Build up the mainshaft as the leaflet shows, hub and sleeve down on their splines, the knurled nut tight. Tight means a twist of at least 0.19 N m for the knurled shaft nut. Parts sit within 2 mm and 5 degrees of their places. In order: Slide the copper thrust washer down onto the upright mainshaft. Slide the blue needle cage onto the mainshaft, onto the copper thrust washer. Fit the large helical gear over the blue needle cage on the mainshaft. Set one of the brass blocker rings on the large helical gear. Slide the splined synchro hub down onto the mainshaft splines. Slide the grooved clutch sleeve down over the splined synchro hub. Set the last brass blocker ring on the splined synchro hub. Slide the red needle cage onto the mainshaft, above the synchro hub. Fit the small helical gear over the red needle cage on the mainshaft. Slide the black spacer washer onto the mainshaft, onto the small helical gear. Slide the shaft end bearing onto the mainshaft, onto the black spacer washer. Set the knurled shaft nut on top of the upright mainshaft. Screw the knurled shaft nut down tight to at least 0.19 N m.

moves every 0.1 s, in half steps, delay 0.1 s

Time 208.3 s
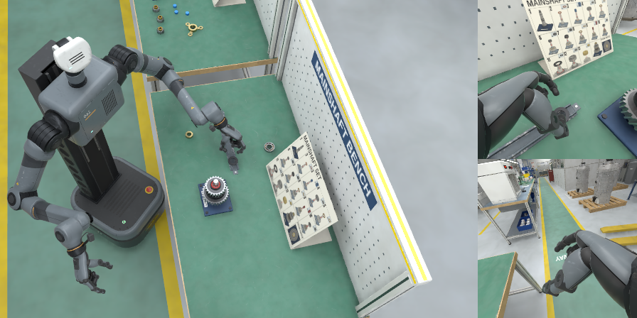C561 R402916357566575489476507403048t517502624i528590625m506544575r487540566e312920436 L519956516496586449400496499024t517482612i526426612m506456573r487460565e433922605

L511528533495494503500t500505497i501494498m500500503r500500502
L506514515t500511499i501489501
hold
hold
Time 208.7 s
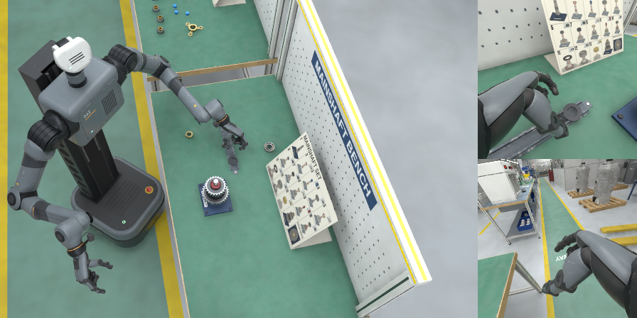C561 R402916357566575489476507403048t517502624i528590625m506544575r487540566e312920436 L521961522497584446400494496028t517484609i527423610m506456574r487460566e429922607

hold
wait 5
L499500498
hold
hold
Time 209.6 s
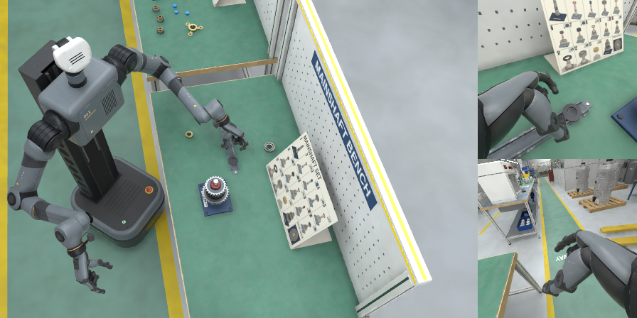C561 R402916357566575489476507403048t517502624i528590625m506544575r487540566e312920436 L521961522497584446400494496032t517487610i527421611m506456575r487460567e429922607

hold
L497506481
L493514463
L494530455
L494542460
